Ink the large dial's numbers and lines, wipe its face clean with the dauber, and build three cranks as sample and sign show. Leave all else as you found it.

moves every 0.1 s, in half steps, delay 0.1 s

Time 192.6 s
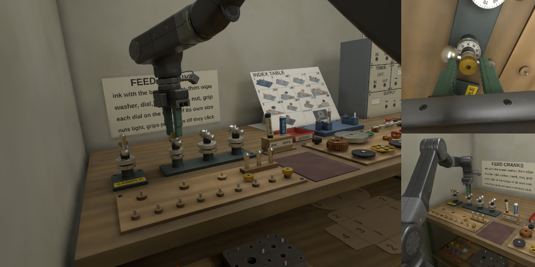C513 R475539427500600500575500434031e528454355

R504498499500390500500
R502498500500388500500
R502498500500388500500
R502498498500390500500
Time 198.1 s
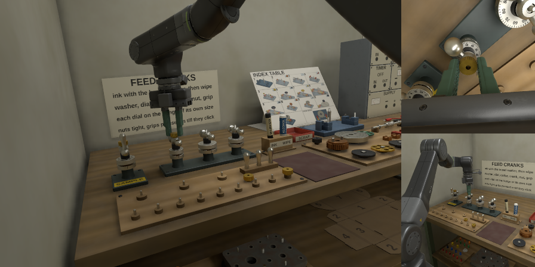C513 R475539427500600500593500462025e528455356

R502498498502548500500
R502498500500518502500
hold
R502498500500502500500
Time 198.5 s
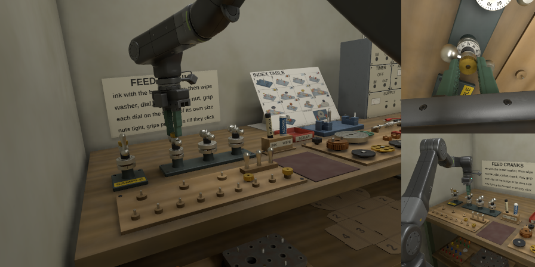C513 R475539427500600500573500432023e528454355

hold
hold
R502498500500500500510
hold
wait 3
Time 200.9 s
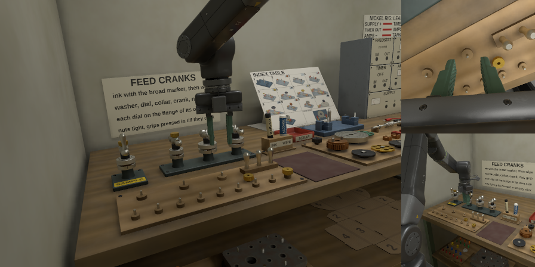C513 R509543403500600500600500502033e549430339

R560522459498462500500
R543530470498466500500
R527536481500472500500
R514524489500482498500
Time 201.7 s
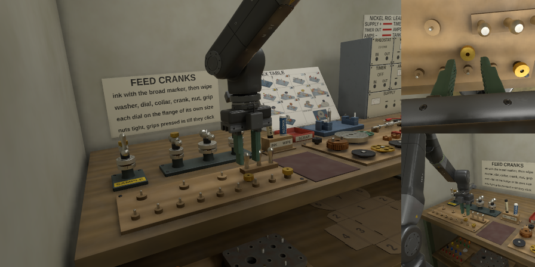C513 R522552394500600500593500537033e553427337

R500542498
R502548498
R502540500
R502522500
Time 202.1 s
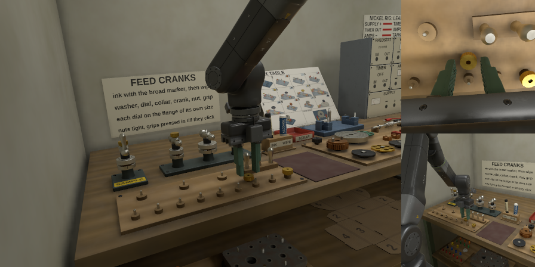C513 R522560394501600499593500537033e549430341

R502506498
hold
hold
R502498500500500502482
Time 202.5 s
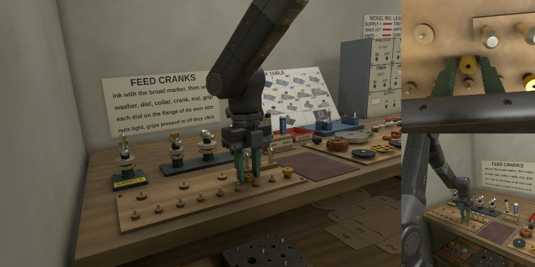C513 R522562394500600500593500537033e548431342

hold
hold
hold
hold
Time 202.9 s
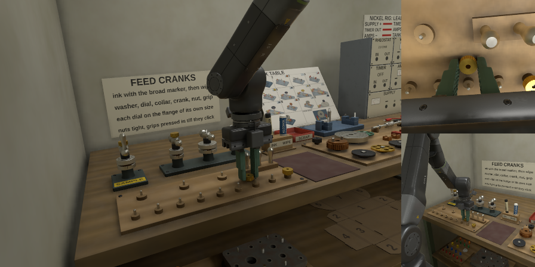C513 R522562394500600500593500537024e548431342

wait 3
R502486498
R502468500500498500500
R500448500500484500500
R497434505500470500500
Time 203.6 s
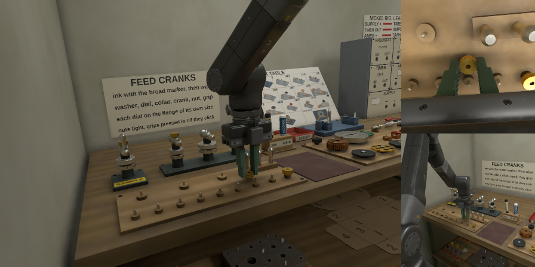C513 R522559394500600500593500538024e550430341

R491434516500464500500
R487442529500464500500
R479456542500462500500
R471468552500462500500
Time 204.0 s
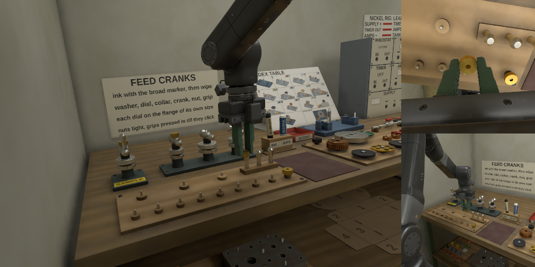C513 R520546397500600500581500559024e554426337

R468474557502464500500
R466476559502464500500
R466474561500462500500
R466476561500462500500
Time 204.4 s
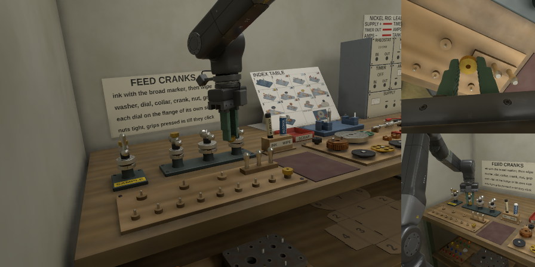C513 R513539410500600500561500579024e551430342

R468476559500464502500
R468478559500464502500
R466478561500464500500
R466478561502464500500
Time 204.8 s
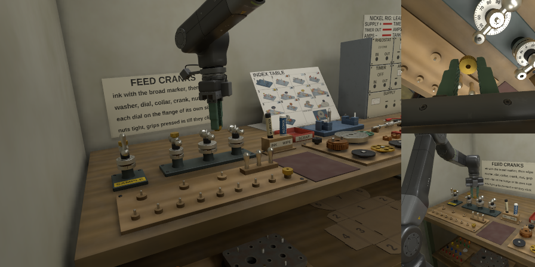C513 R505534423500600499536501593024e546437350

R471480554502466502500
R477482543500472502500
R486490525500484500500
hold
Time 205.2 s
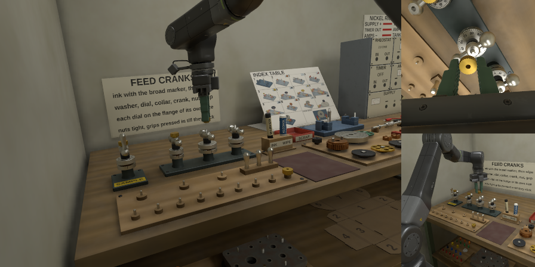C513 R498530435500600500512500599024e541445357

hold
hold
R506520499
R508540499
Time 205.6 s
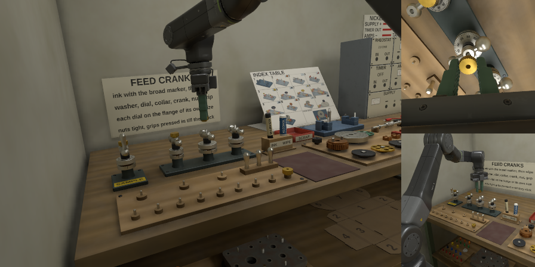C513 R498530436500600500510500600024e541446358

R506540499
R504524499
R504510497
hold
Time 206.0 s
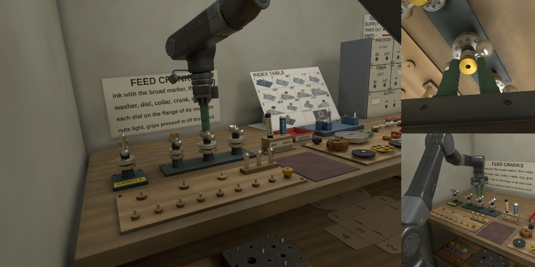C513 R498538436500600500510500600024e540448359

hold
R502502500500546500500
R502502500500590500500
R502502500500608500500
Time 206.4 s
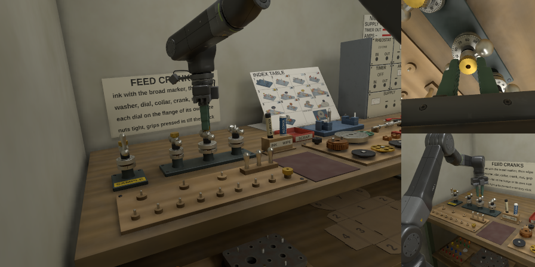C513 R498538436500600500523500597023e540448359

R502502500500610500500
R502502500500612500500
R502502500500612500500
R502500500500612500500
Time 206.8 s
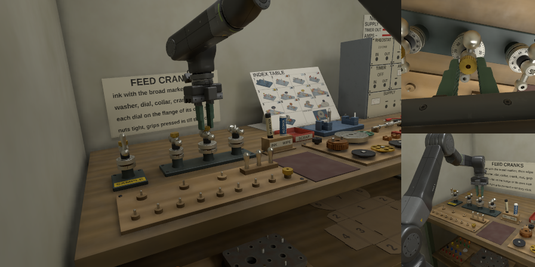C513 R498538436500600500586500551024e540448360

R502500500500612500500
R504500497502610500500
R502500498502610500500
R502500500500612500500
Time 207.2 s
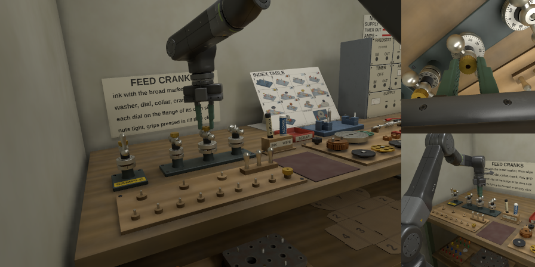C513 R498538436500600500596500471023e540448359

R502500500500610500500
R504500499500610500500
R504500499500610500500
R504500499500610500500
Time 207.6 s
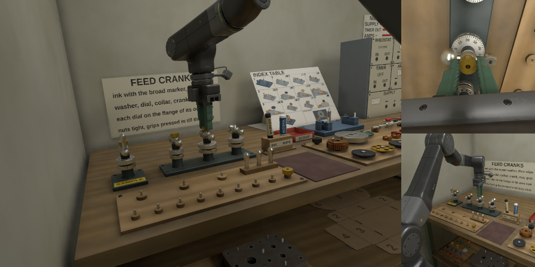C513 R498538436500600500543500410023e540448359

R502500500500610500500
R504500499500610500500
R504498499500602500500
R504498499500564500500
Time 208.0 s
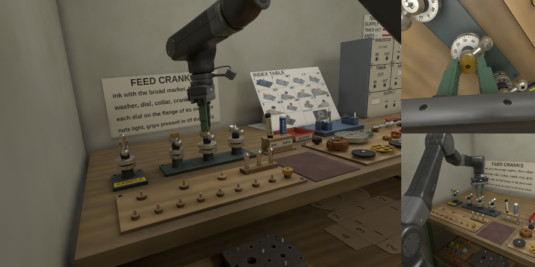C513 R498538436500600500463500407023e540448359

R504498499500524500500
hold
hold
R504498499500498500510
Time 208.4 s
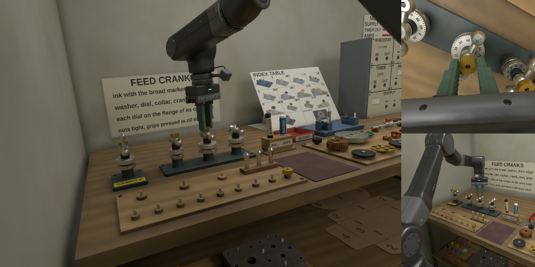C513 R498538436500600500438500422024e540448359

R504498499500498500508
hold
hold
R502498498500492500500
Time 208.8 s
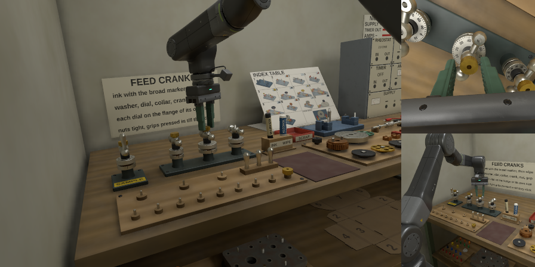C513 R499538436500600500438500421034e540448359

R502498498500454500500
R502498498500412500500
R502498498500392500500
R502498498500390500500
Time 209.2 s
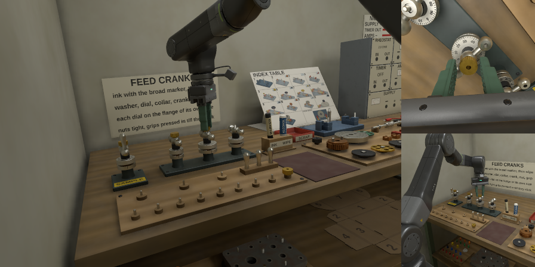C513 R499538436500600500478500403032e540448359

R502498500500390502500
R502498500500388502500
R502498498500388500500
R502500498500388500500
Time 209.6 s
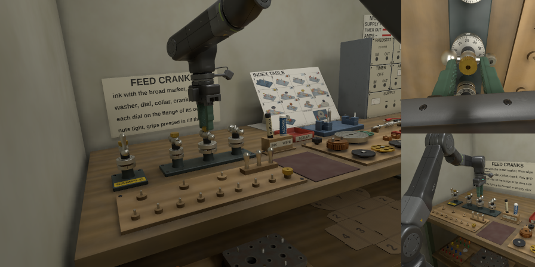C513 R499538436500600500557500418032e540448359

R502500500500390500500
R502498500500390500500
R502498498500388500500
R502498498500388500500
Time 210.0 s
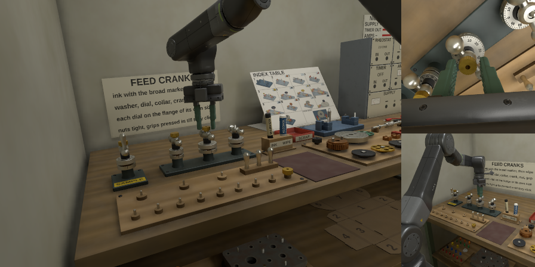C513 R499538436500600500599500488032e540448359

R502498498500390500500
R502498500500390500500
R502498500500390500500
R502498500500388500500
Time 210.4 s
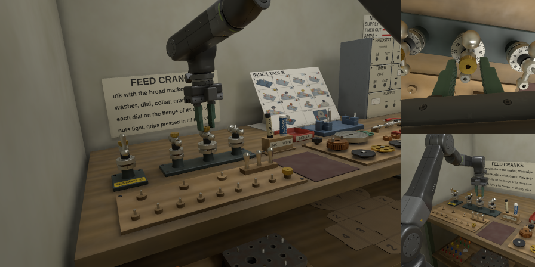C513 R499538436500600500576500565032e540448359

R502498498500388500500
R502498498500390500500
R502498498500390500500
R502498500500388500500
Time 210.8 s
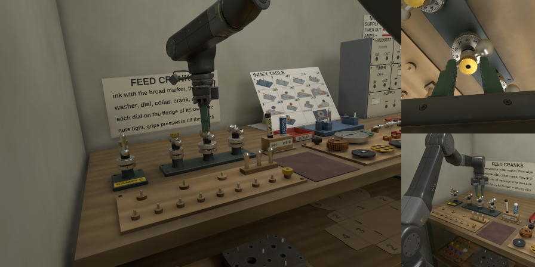C513 R498538436500600500503500600032e540448359

R502498500500388502500
R502498500500390502500
R504498497500390500500
R502498498500388500500
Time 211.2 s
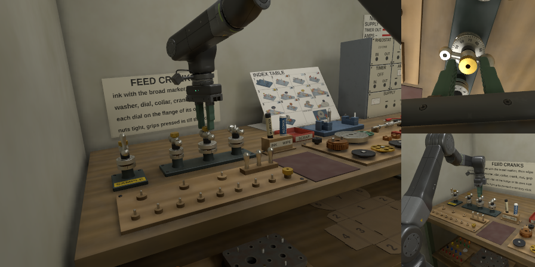C513 R499538436500600500428500569032e540448360

R502498498500388500500
R502498500500390500500
R502498500500390502500
R502498500500396502500
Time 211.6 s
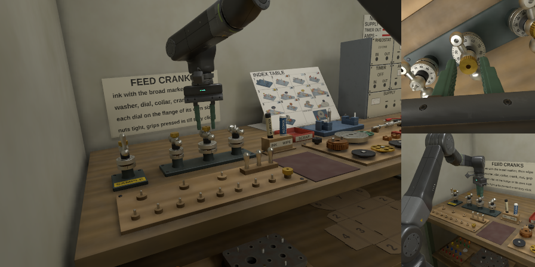C513 R498538436500600500400500493032e540448360

R504498497500436500500
R502498498500478500500
hold
R502498500500500500483
